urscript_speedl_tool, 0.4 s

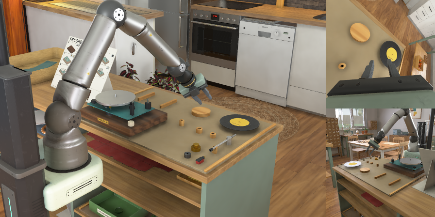R 183 640 1654, 56 75 35, 82 -55 -15, 38. Base. Camera 784, 0 38 92, 100 -1 0

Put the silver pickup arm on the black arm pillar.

speedl(in_tool([-0.200, 0.103, 0.059, 0.46, -0.59, 0.65]), a=5)
rq_move(167)
set_base([0.000, 0.000, 0.000])
